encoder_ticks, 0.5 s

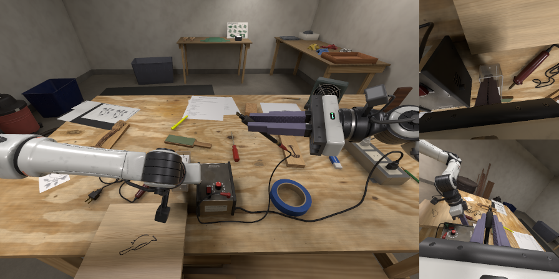R joints 44 61 -36 112 -56 42 -64, 497 -107 248, 34 92 -19, 91 -28 29, 18. L joints 88 30 -102 117 -133 81 -83, 503 89 26, 56 2 -83, -4 100 0, 0. Torso joints 390. Base. Head 0 39. Camera 156 0 470, 78 0 -63, 0 -100 0
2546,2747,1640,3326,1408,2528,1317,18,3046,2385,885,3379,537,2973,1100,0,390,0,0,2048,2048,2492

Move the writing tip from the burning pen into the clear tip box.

2546,2747,1640,3326,1408,2528,1317,0,3046,2385,886,3379,537,2973,1100,15,390,0,0,2048,2048,2491
